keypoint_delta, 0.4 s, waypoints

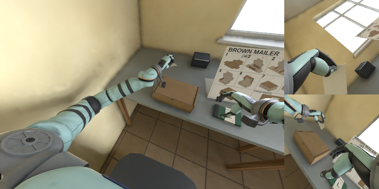R 289 356 203, -19 97 17, 16 -14 98, 52, tips 12 7 104, 18 72 106, 3 72 105. L 149 349 497, 58 53 61, -37 85 -39, 0, tips 14 -39 102, 18 -45 104, 7 -46 103. Base. Head 21 44. Camera 549, -4 79 62, 100 5 0

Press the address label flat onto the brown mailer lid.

R507500526504498491488502485t500502500i500498500m500499500 L500494486510502488510502488t501476486i498522486m497510494 B500500500 E501500
